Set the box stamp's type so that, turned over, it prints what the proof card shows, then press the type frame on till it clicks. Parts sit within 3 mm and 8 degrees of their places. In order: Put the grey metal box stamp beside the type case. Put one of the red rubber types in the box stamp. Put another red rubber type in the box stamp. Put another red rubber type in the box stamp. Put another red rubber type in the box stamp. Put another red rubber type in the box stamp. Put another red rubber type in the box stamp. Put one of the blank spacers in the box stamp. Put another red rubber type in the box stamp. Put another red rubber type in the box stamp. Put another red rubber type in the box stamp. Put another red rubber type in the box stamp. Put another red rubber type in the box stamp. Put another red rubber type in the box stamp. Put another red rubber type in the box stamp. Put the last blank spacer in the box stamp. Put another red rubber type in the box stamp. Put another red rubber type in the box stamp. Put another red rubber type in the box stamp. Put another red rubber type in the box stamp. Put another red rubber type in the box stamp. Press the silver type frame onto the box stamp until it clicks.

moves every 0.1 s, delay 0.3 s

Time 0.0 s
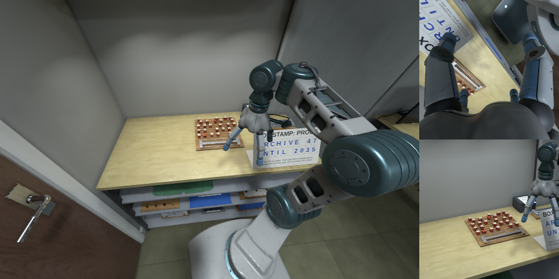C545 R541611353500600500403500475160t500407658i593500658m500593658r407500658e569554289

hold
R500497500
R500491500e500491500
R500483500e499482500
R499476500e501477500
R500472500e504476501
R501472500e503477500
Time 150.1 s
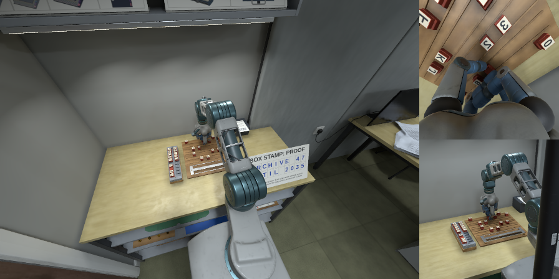C545 R492684427500600500477500597022t500480657i477500597m500522657r515500628e513587366

hold
Rt500503500m500496500
Rt500504499m500494499
Rt500505499m500492498
Rt500506498m500491497
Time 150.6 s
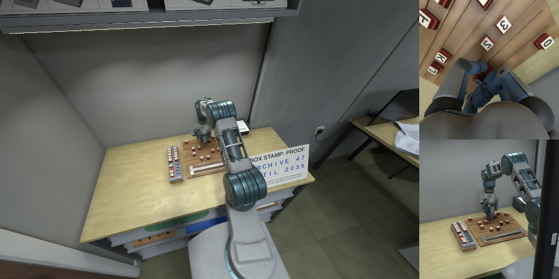C545 R492684427500600500477500597016t500483658i477500597m500518658r515500628e513587366

Rm500490495
R500501500t500507496
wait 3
R500495500
R500489500
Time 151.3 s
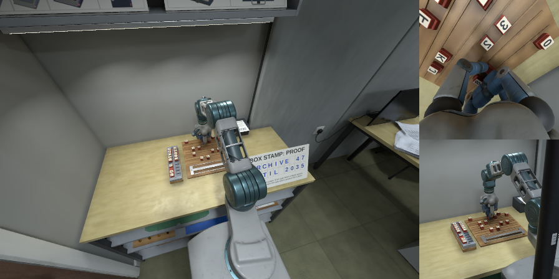C545 R492684428500600500477500597013t500484658i477500597m500517658r515500628e513587366

R499481500500501500500
R498477497500503500500
R492478490500510501500
R485483481499518502500
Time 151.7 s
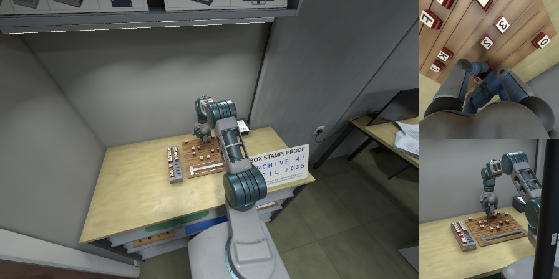C545 R492681427500600500477500597013t500484657i477500597m500517658r515500628e513586366

R474490469498530502500
R465496458497540503500
R459499451497547503500
R458499448496551503500
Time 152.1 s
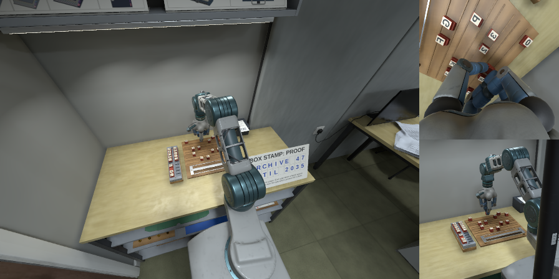C545 R488673422498600500496500600013t500484657i477500597m500517658r515500628e512579361

R457500447495552503500
R459500448495550503500e484485473
R465500455495543503500
R472500465495534502500
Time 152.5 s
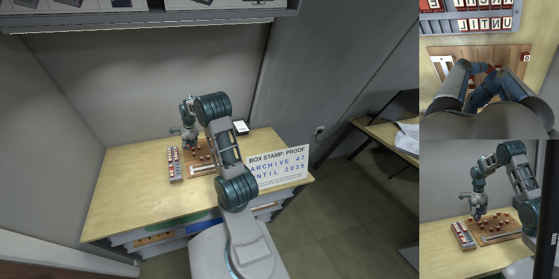C545 R470673401493600499561505579013t500484657i477500597m500517658r515500628e505570350

R482502478496523502500
R489503488498513501500
hold
R499501499
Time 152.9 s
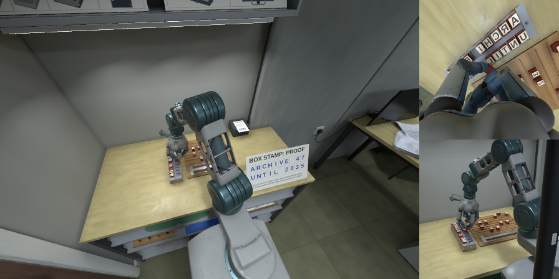C545 R456673384489599497594511533013t500484657i477500597m500517658r515500628e499565340

hold
hold
hold
R501505500
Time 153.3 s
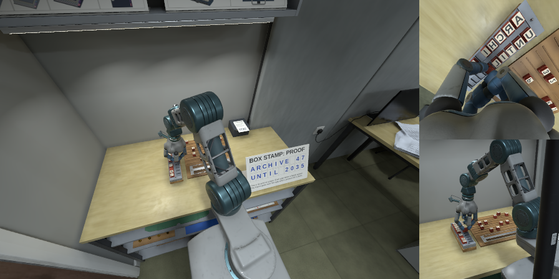C545 R455674382488599497596512526013t500484657i477500597m500517658r515500628e497565338

R501510500500500499500
R502511500
R502508500501500499500
R501506500502500495500
R499504500502500492500
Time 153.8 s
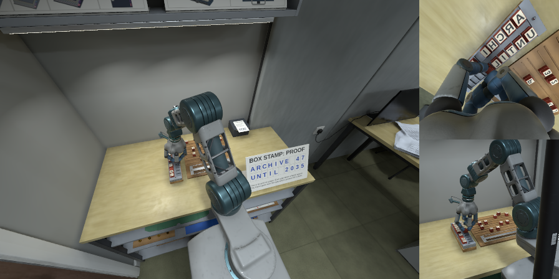C545 R455676382489599497596512526013t500484657i477500597m500517658r515500628e496566339

R498503500501500494500t500501500m500499499
Rm500498498
hold
Rm500495497
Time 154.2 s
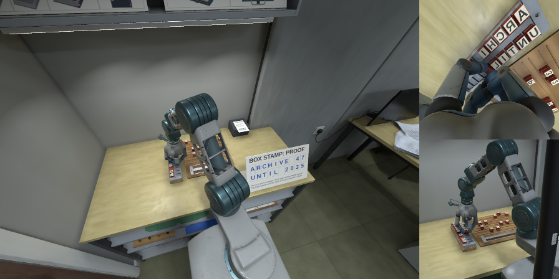C545 R455679382495600499596505526013t500484657i477500597m500517658r515500628e493567339

Rt500503498m500494497
Rt500494499m500500498
Rt500490498m500503498
Rt500488499m500505499
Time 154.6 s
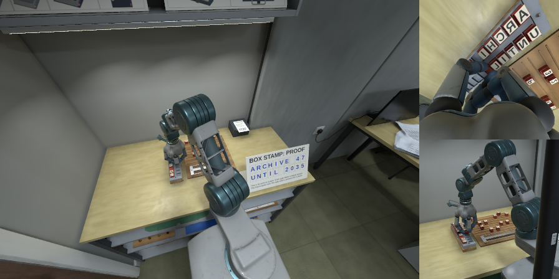C545 R455679382497600499596503526015t500483658i477500597m500517657r515500628e492567339

Rt500497500m500504501
Rt500504501m500502502
Rt500507501m500500502
hold
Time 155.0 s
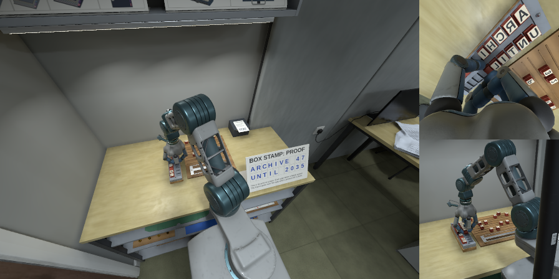C545 R455679382497600499596503526025t500474657i477500597m500519655r515500628e492567339

Rt500503500
hold
hold
R500495500
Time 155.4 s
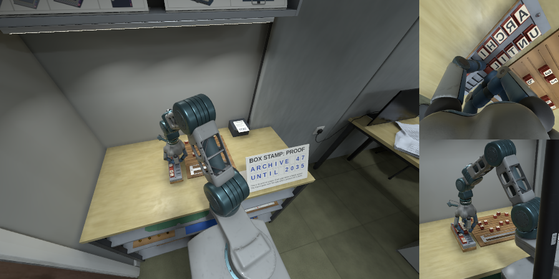C545 R455679382497600499596503526023t500478658i477500597m500520658r515500628e492567339

R500491500
R502490502
R505492505500499500500
R514496515500497499500
R524499525500495499500
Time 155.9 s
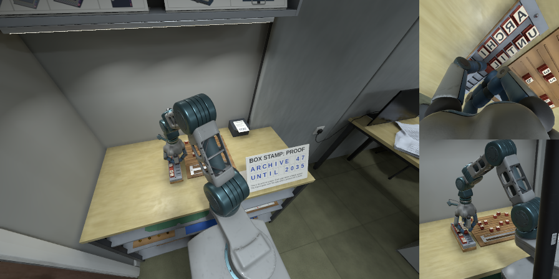C545 R455677382497600499596503526021t500480658i477500597m500520658r515500628e492566338

R536500538500494499500
R544499548501492500500
R550500553501491500500
R553500556500490499500
